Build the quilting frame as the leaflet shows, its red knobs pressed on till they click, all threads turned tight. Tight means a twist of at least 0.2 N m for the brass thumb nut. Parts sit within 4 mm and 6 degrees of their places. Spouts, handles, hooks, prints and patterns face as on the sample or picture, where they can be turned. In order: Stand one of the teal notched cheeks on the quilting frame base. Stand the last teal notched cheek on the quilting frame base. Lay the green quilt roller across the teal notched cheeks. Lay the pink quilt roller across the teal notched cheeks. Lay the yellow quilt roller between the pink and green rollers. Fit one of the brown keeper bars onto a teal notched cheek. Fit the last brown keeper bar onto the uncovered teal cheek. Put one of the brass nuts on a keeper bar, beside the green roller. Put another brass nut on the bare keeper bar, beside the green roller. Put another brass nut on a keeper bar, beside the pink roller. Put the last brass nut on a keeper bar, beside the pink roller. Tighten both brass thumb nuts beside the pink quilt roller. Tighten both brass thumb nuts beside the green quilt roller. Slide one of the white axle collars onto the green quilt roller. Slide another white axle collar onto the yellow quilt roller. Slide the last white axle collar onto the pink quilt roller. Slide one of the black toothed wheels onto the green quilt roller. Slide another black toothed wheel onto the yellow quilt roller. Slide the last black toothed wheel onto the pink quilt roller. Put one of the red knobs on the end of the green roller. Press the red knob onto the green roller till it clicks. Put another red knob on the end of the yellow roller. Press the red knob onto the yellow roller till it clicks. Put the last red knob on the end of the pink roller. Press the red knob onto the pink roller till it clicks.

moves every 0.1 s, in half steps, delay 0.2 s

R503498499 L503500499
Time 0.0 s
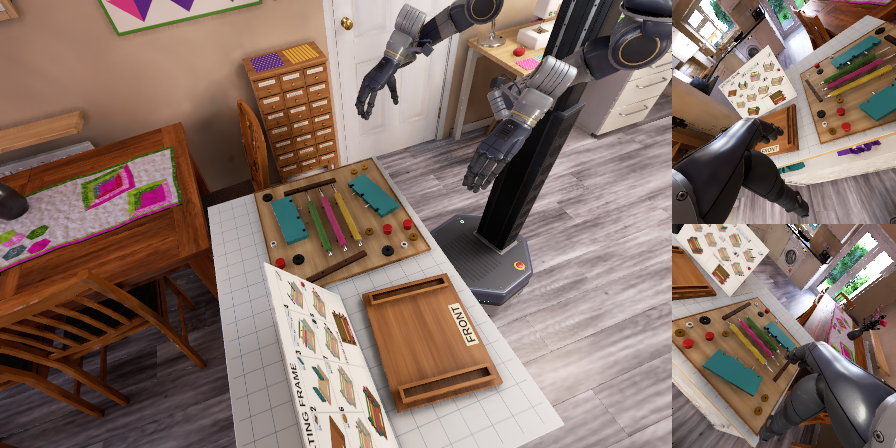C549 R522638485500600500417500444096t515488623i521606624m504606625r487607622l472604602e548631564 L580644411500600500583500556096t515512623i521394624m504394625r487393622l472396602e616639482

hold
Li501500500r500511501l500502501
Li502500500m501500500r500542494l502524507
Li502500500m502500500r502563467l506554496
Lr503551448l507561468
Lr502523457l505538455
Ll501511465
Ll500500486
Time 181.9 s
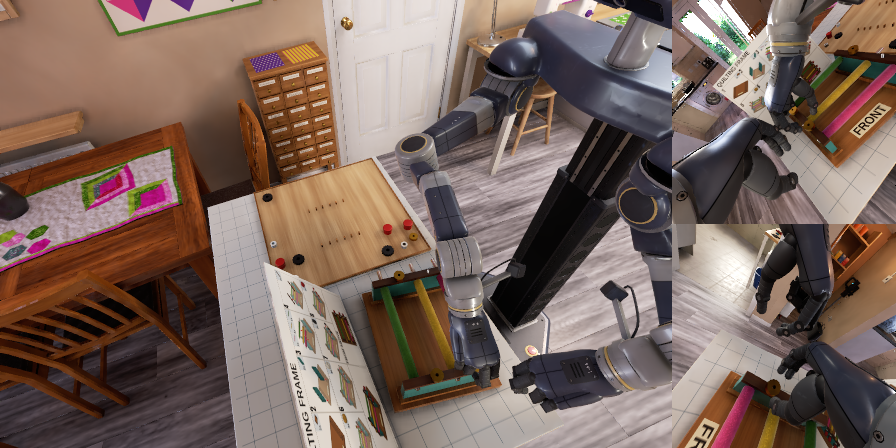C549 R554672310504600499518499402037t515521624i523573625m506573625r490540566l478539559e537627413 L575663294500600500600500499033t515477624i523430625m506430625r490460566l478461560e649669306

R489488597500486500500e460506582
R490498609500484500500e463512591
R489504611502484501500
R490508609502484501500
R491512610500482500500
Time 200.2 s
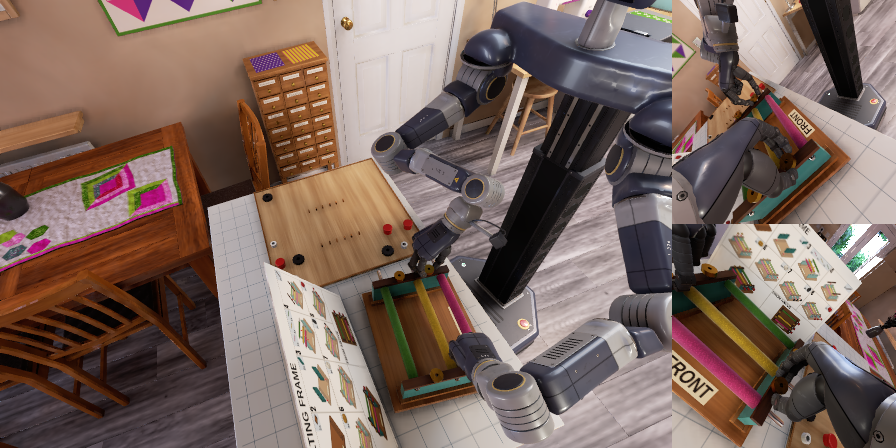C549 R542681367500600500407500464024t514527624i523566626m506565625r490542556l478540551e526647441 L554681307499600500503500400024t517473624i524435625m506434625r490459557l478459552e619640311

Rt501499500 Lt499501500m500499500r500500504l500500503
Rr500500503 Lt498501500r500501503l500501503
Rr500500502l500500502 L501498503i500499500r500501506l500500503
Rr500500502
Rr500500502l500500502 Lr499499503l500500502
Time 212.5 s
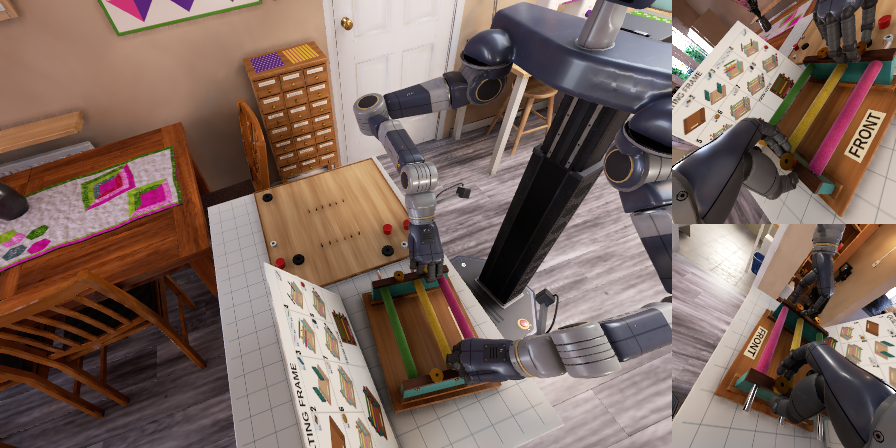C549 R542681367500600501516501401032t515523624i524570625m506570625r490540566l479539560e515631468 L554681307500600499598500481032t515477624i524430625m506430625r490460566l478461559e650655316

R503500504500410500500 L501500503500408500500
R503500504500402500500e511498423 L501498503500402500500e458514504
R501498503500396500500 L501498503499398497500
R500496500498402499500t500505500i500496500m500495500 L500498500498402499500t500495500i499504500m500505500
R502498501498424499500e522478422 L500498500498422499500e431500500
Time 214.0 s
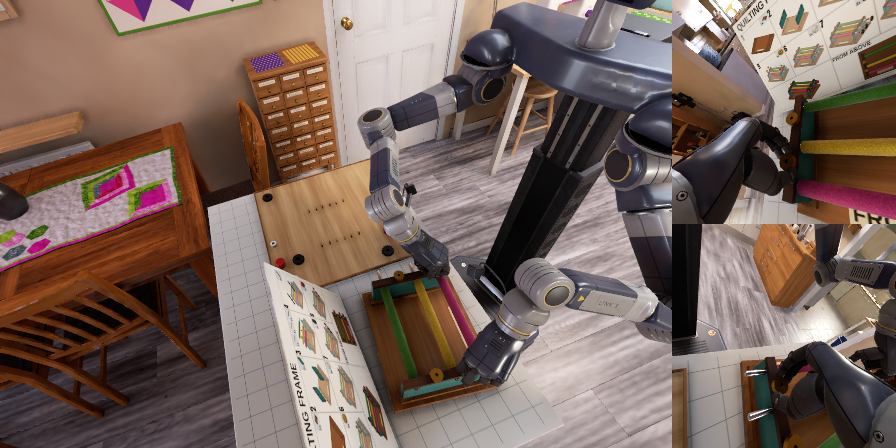C549 R542681367499600501585501447019t514530624i524564625m506563625r490540563l479539556e517634454 L554681308501600500579499561019t516470624i523436625m506436625r490460563l479460557e647660319

R501500503498584499500t503520494i498489497m500490496l500500498 L499498502500584500500t500482494r500500497l500500498
R501498503500580500500r500501497l500501498 L499498502500580500500l500499498
R501500503500578500500e498492499 L501498503502580501500t499482494r500499498l500499498
R501500503500580500500 L501498503500580500500
R501500503500584500500t503517494i499491497m499491496r499501499l500501499 L501498503500584500500l500499498
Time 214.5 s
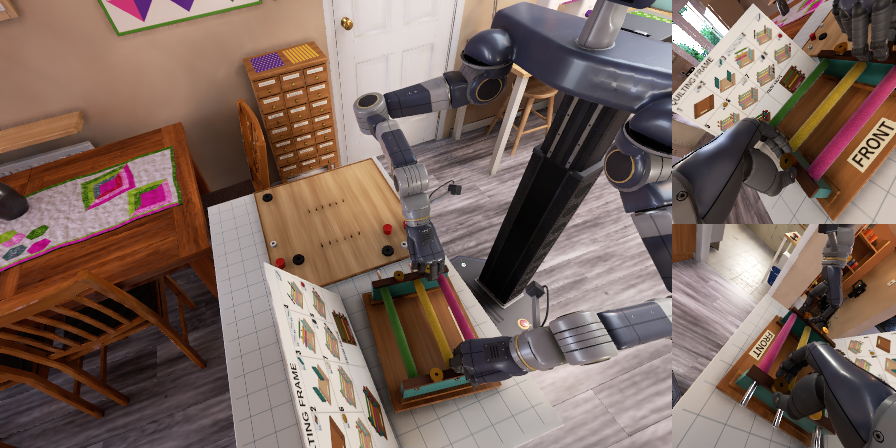C549 R542681367500600500518500402018t514531624i523564625m506563625r491540559l479540553e514630468 L554681307500600500598500482018t517469624i524436625m506436625r490460559l479460554e651654316

R499500502500588500500t503516495i499492497m499492497 L500498504500588500500m499509496r499499499e432458476
R499498502500596500500t503515495r499501499l500501499 L500498504500594500500
R499498502500602500500i499492498r500501499e523514407 L501498503500602500500
R499498502499592502500t503517495i499491498 L501496503500592500500r500499499
R499498502501570503500t503519494m500492497 L501496503499570502500t499483495i499507498m500508497
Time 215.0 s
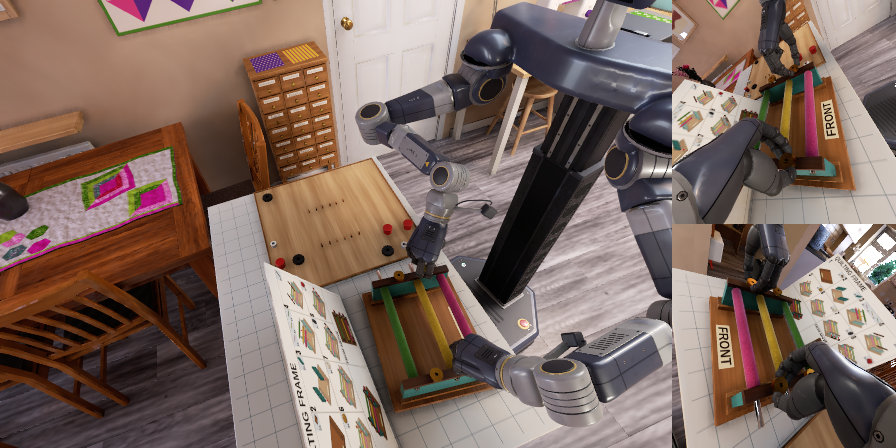C549 R542681367501600500433500425018t514530624i524564625m506562625r490542557l478542551e518635452 L554681307500600500546500411018t516469624i524436625m505436625r490459557l478458551e630642309

R500498504502544501500t501509498i499496499m500496499 L500496504499542502500t500492498i500503499m500504499
Rt500501500i500501500m500501500 Lt500501500i500499500m500499500r500501501
R498498504500504500500t500498500i500502500m500502500 L501496503498504499500t500502500i500498500m500499500
Rt500498500i500503500m500503500 Lt500503500i500497500m500497500
Rt500497500i500504500m500504500 Lt500503500i500497500m500497500
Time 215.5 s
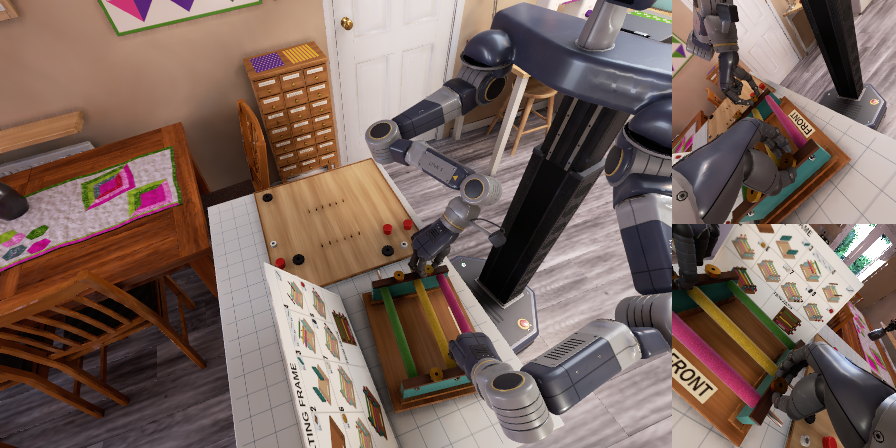C549 R542681367500600500408500462020t514528624i524564625m506563625r490542556l478542551e522637442 L554681307499600500503500400021t516471624i524435625m505435625r490459557l478458551e620637309

Rt500496500i500504500m500506500r500499502l500499502
R502500501r500499504l501498503 Lt499503500m500498500r500500502l500501502
Rt501498500l501498505 L503500504i500499500l500502504
Ri499501500r500499506l500499504 Lt499502500i500499500m501499500r500499504l500501503
Rm501501500 Li500499500m501499500r500501504l501502503
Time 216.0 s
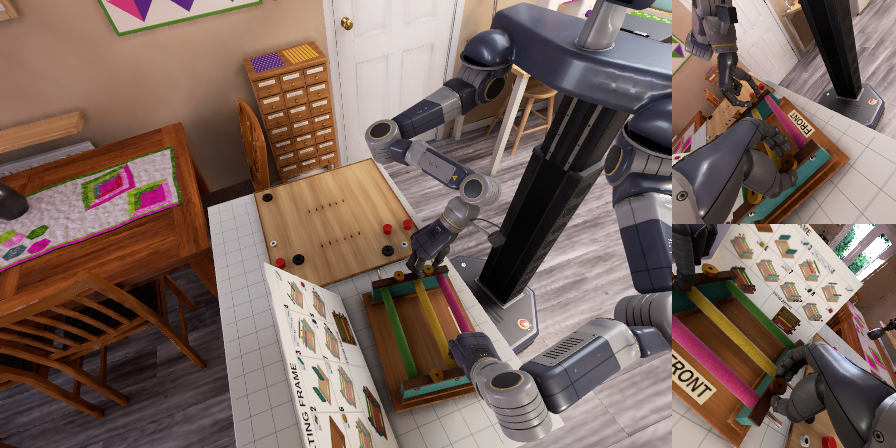C549 R542681367500600500407500462030t514524624i524569625m506569625r490541558l478541553e522637442 L554681307500600500502500400028t516474624i524432625m505432625r490459557l478458552e620637309

Rr500499504l500500502 Lt500501500i500499500m501499500r500500502l501502503
Rr500500502 Lr500500502l501501503
Rr500500502l500500502 Lr500500502
Ll500500502
Rl501500501 Lr500500502
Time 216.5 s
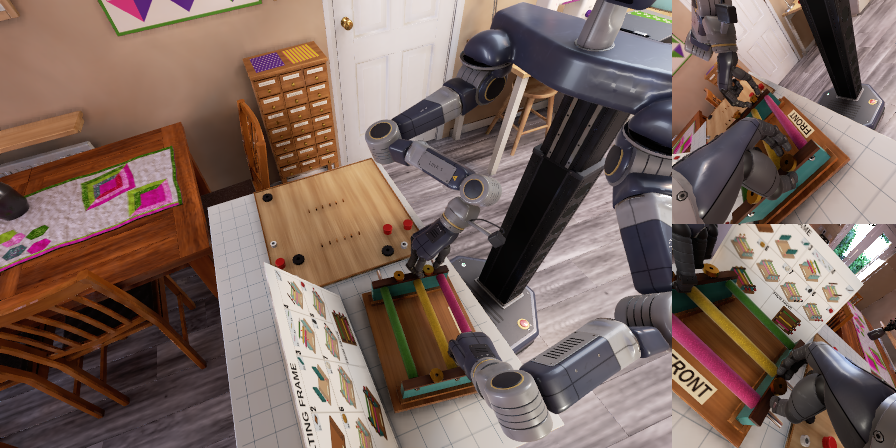C549 R542681367500600500408500462032t515523624i523570625m507571625r490540565l478539558e522637441 L554681307500600500502500400031t515476624i524430625m506430625r490459563l479461558e620637309

R501498503500488500500l501500501e492492512 L501498503500486500500r500500502e510498498
R501498503500466500500 L501498503500464500500l500499501
R501500503500438500500e475488561 L501498503500438500500
R502500505500412500500 L502498505500412500500r500500501
R502498505500400500500e474482594 L502498505499400502500e590546511
R500498504498398499500e480470582 L501498503499400502500
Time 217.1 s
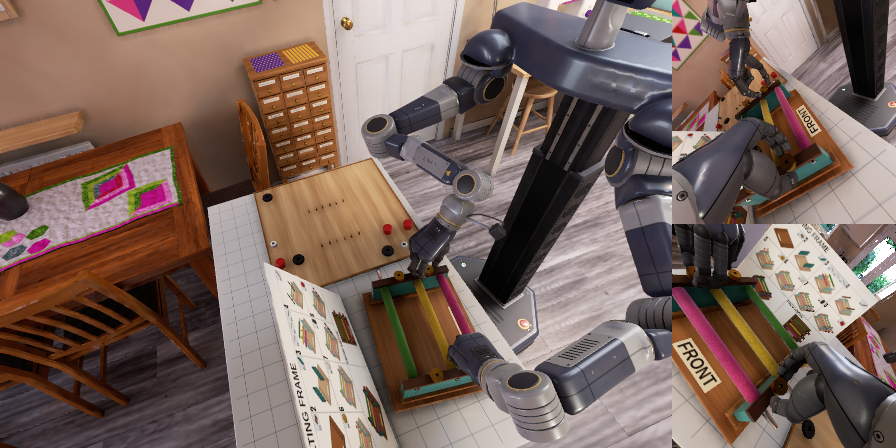C549 R542681367500600500420500440032t515523624i523570625m507571625r490540566l479539560e519635448 L554681307500600500528500404031t515476624i524430625m506430625r490459565l478461559e627640309

R499498502499406497500e485460559 L501498503500406500500
R499498502499416497500 L501498503502416501500
R497498501498424499500 L501498503502422501500
R497498501498426499500 L501500503500424500500
R499498502498426499500 L500498504500426500500
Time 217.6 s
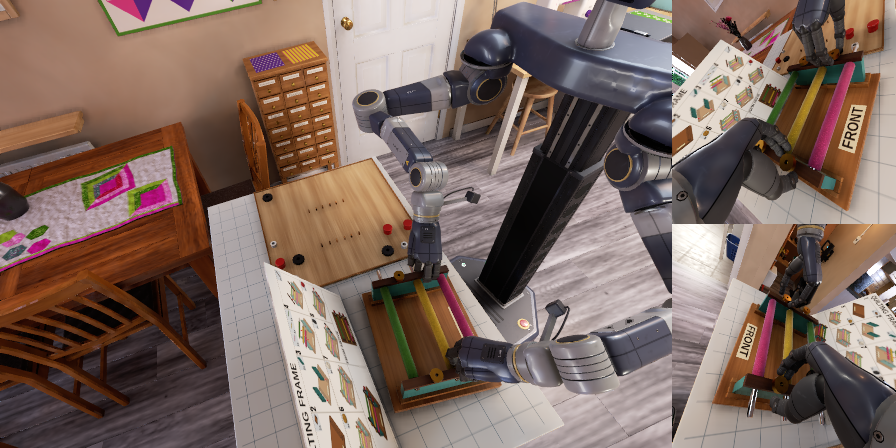C549 R542681367500600501497501400032t515523624i523570625m507571625r490540566l479539560e514627466 L554681307500600500592500462031t515476624i524430625m506430625r490460566l478461560e649651313

R504498502498424499500 L500498504500424500500
R503498504500414500500e509520453 L501500503500414500500e490514506
R501500503500404500500 L501500503500406500500
R502500501498398499500e517500415 L500498500500400500500
R502498501498398499500t500503500i500498500m500497500 L500498500500396500500t500499500i500501500m500502500
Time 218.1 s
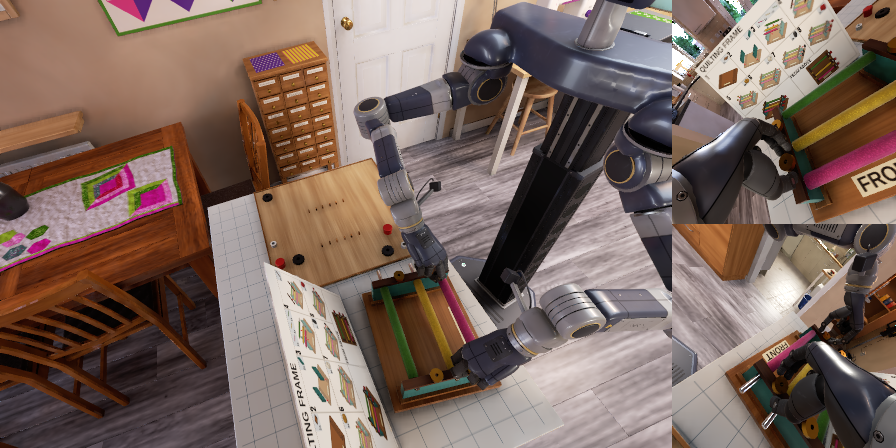C549 R542681367500600501565501424032t515523624i523570625m507571625r490540566l479539560e515632462 L554681308500600500594500535031t515476624i524430625m506430625r490460566l478461560e652657318

R502496501499414502500t500505500i500495500m500495500 L502498501498412499500t500496500i500504500m500505500
R501498503500434500500t500505500m500495500 L501498503498434499500
R500500504500462500500t500505500i500495500m500495500e513486460 L501498503499462497500i500504500m500505500e458494495
Rt500501500i500499500m500499500 Lt500497500i500504500m500504500
R500498504499516502500t500508498i500497499m499497499r500500499l500500499 L503498504500516500500t500499500i499500500m500501500
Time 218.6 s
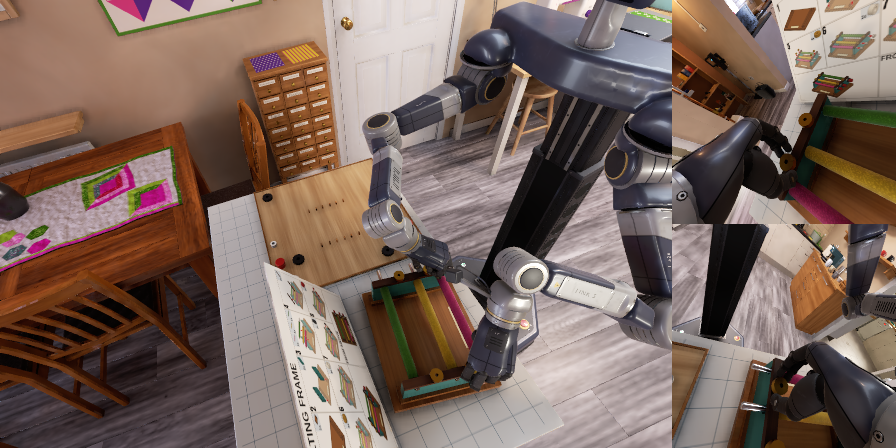C549 R542681367501600500600499496024t515527624i523566625m507566625r490540566l479539560e521630440 L554681307499600500538500593025t515473624i524433625m506434625r490460566l478461560e636660319

R501500503499540502500t501515495i499493498m499493497r500500497l500500497 L501498503500540500500t500492498i499502499m500503498r500500498l501500499
R501500503500568500500t502520493i499491497m499490496e479514566 L501500503501568498500t501485496i499505498m499507497r500500497l501500497e557494497
R501500503500592500500m500490496r500500497l501500497 L500500504500592500500t501483495i499507498m499507497
R500500504500600500500t502519494i499490497m500489496r500500497l501501498e480508592 L501498503500600500500i499507498m500507497r500500497l501500497
R500498504500600500500r500500497l501501498 L501498503500600500500t501483494i499508498m500507497r500500497
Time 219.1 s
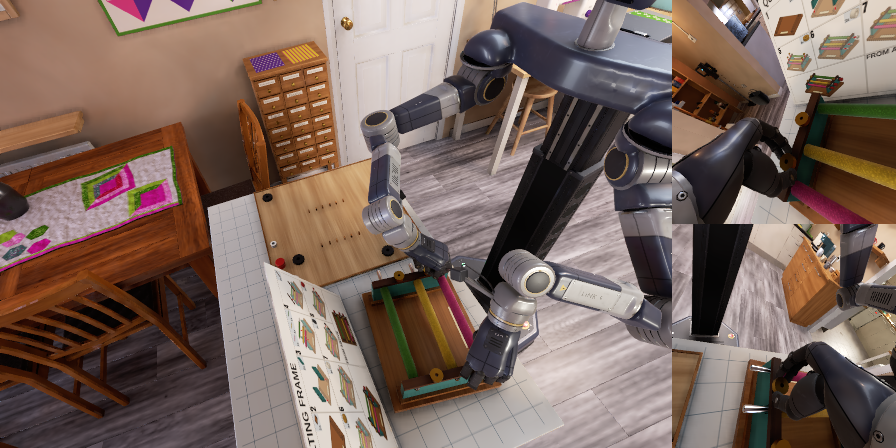C549 R542681367500600500594500465018t515531624i524564625m506565625r490540563l479539557e517632452 L554681307501600500566499576019t516471624i523436625m506437624r490460564l479461558e646658318

R499498502500592500500r500500497l500500498 L502498501501594503500l500500498
R499498502498584499500t503519494r500500497l500500498e490470544 L502498501501584503500t500482494i499510497m500509497r500500497l500500498
R499498502498580499500e493476528 L499498502500578500500l500500498
R499498502500576500500r500501498l500501498 L498498504500578500500
R499500502500574500500 L500498504500576500500r500499497l500499498
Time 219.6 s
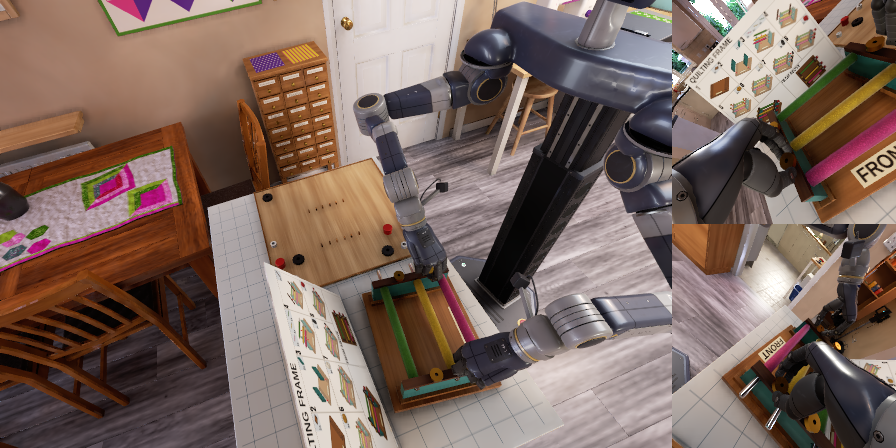C549 R542681367500600500534500406018t515531624i524563625m506565625r491540559l479540553e514627467 L554681307500600500600500499018t516469623i523435625m506437625r491460560l479461554e653652315

R501500503500578500500 L500498504500578500500
R499498502500584500500r499501499l500501499 L501498503500584500500e442466478
R499498502500590500500 L501498503500590500500r499499499l500499499
R499498502500596500500 L501498503500596500500
R499498502499600502500r500501499e525518408 L503498504500598500500e407452490
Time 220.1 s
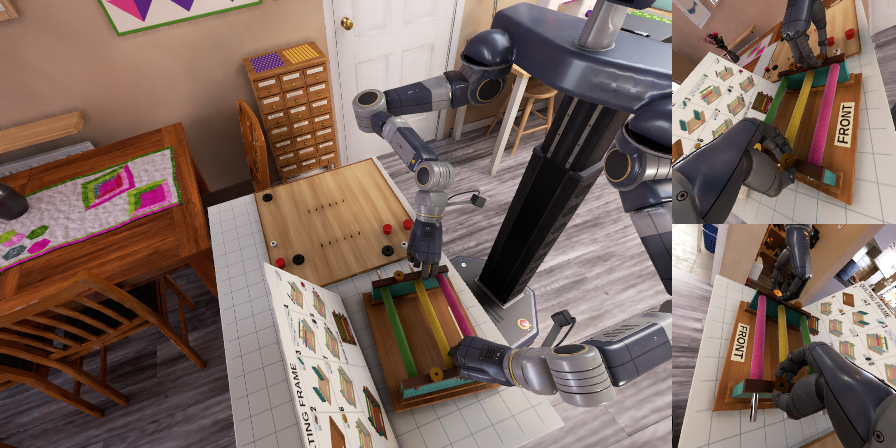C549 R542681367500600500461501408018t516531624i524563625m506564625r490541557l478542552e515628459 L554681307500600500572500430018t516470623i523436625m506437625r491459557l479459552e639645310

R499498502499586502500 L502496505499584502500r500498499
R499498502499564502500t501516495i498493498m500492497 L501496503499562502500t500486496i499508498m500507497r500499499
R498498504502534501500t500506498i499498499m500497499 L501496503500534500500t500494499i500503499m500503499
R498498504502512501500t500499500i500501500m500501500r500499501 Lt500501500i500499500m500499500r500501500
Rt500499500i501502500m500502500 L502496505498502499500t500502500i500498500m500498500
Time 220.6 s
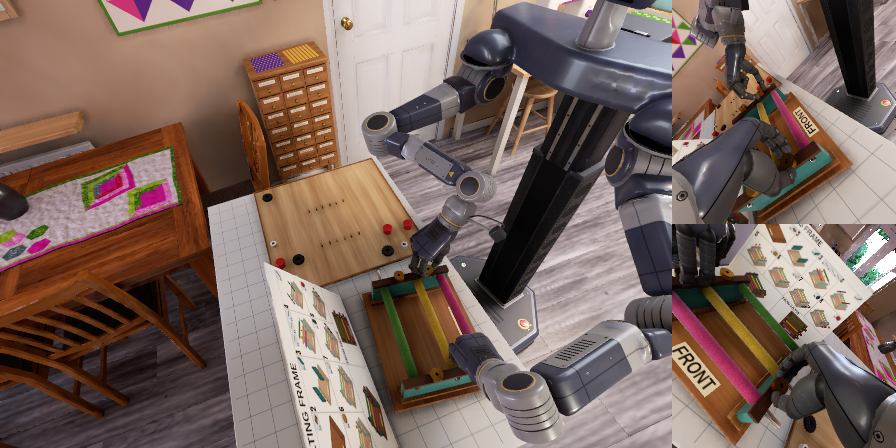C549 R542681367500600499410500456018t516530624i524562625m506564625r490542556l478542551e520632443 L554681307499600501509501400018t516470623i524436625m506437625r490457556l478459551e622637309

Rt500498500i501504500m500504500 Lt500502500i500497500m500497500
Rt500497500i500505500m500505500 L501498503t500503500i500496500m500496500
Rt500496500i500505500r500500503l500500502 Li500498500
Ri499503500l501498505 Lm500497500r500500501l500500501
Rm500501500r500499503l500499503 Li500499500m500498500r500501504l501502503
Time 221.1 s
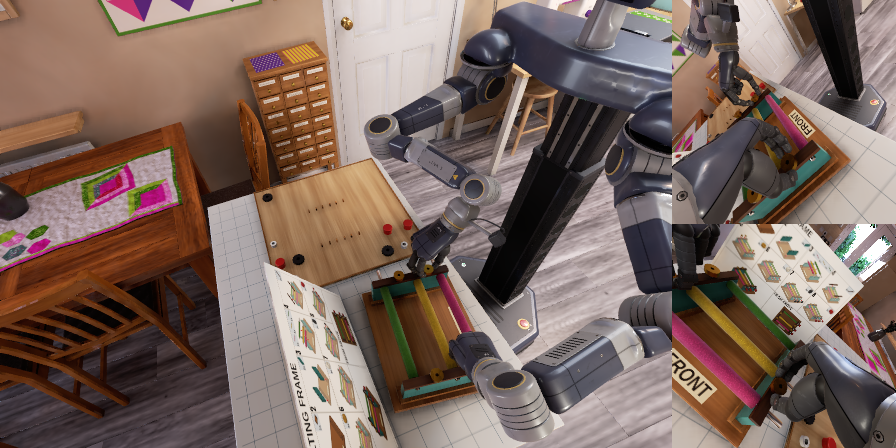C549 R542681367499600500408500461028t515525624i524568625m506569625r490541557l478542551e521633441 L554681307500600500504500400027t516474624i524432625m506433625r490458556l478459551e621636309

Rr500499505l500498505 Lt499501500m500498500l500502505
Rl500499504 Lr500501507l500501503
Ri500501500r500501503l501499503 Lt499501500l500500502
Rr500500502 Lr500500504l501500502
R501498503498498499500r500500502l500500501e496492503 L501498503500498500500r500500502
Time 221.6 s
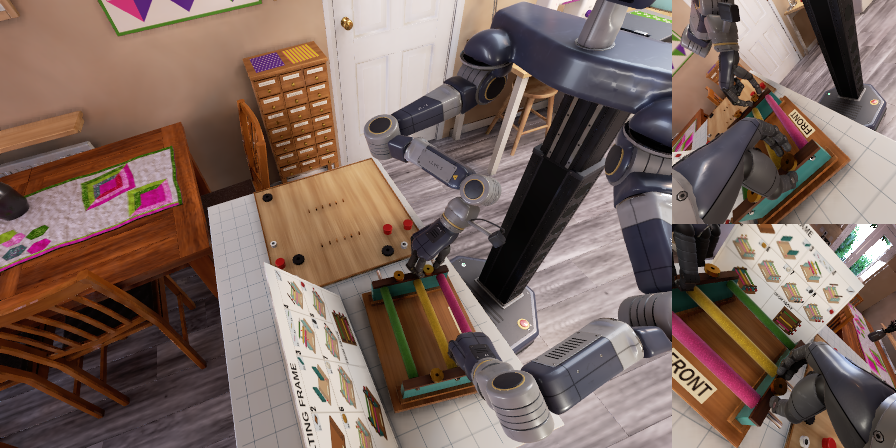C549 R542681367500600500408500461032t515523624i524570625m506570625r490540563l478539558e521633441 L554681307500600500504500400030t515476624i524431625m506430625r490459561l478461555e621636309

R501498503498480499500l500500501 L501498503500480500500r500500502l500500502
R501498503500458500500 L503498504500458500500l500500502e542514496
R501500503500430500500 L503500504500430500500
R502500505500408500500e472482589 L503500504500408500500
R500498504500404500500 L500498504499402502500l500500501
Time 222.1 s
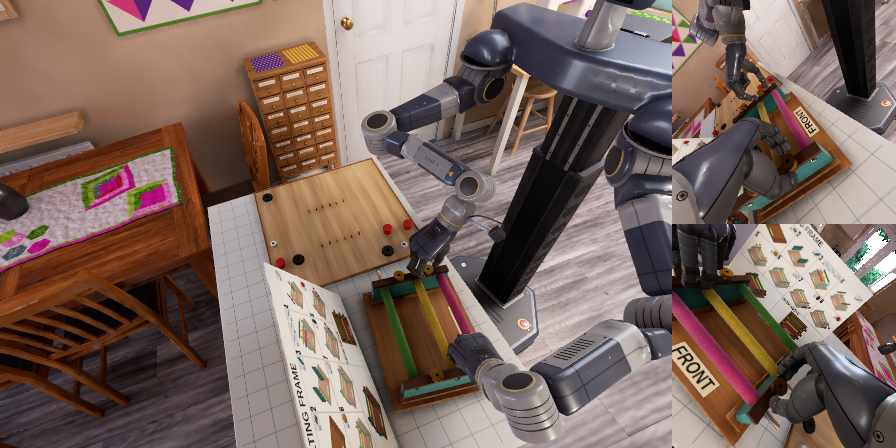C549 R542681367500600500415500447032t515523624i524570625m506570625r490540566l479539560e519631445 L554681307500600500520500402031t515476624i524430625m506430625r490460566l478461558e625638308

R501498503500406500500e484468570 L500496504499406502500e579536516
R501498503499414497500 L501498503500414500500
R499498502499422497500e494476535 L501500503500422500500
R497498501498428499500 L501500503500426500500
R497498501498428499500 L501498503502428501500
